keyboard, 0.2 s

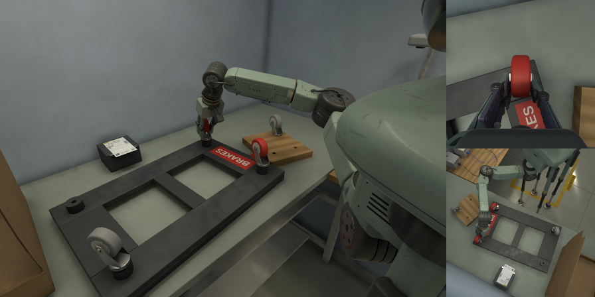R -73 411 860, -19 92 34, 87 0 49, 33. Base. Camera 511, -1 50 87, 100 1 0

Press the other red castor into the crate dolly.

> f3 z11
